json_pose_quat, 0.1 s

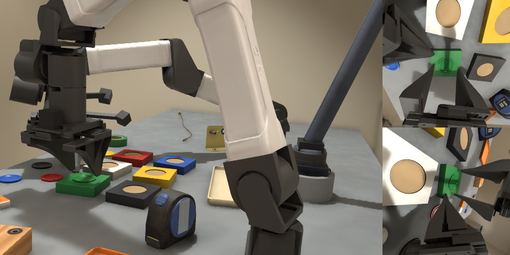R 420 97 877, -29 71 -64, -34 55 76, 0. L 387 130 891, 0 -3 -100, -98 19 0, 52. Camera 85 757 1102, 18 -97 -19, -98 -20 6
{"right": {"position": [0.420, 0.097, 0.877], "rotation": [0.062, 0.221, -0.878, -0.420], "gripper": 0.000}, "left": {"position": [0.387, 0.130, 0.891], "rotation": [0.009, 0.635, -0.773, 0.009], "gripper": 0.052}}

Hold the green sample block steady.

{"left": {"position": [0.388, 0.129, 0.888], "rotation": [0.009, 0.634, -0.773, 0.013]}}
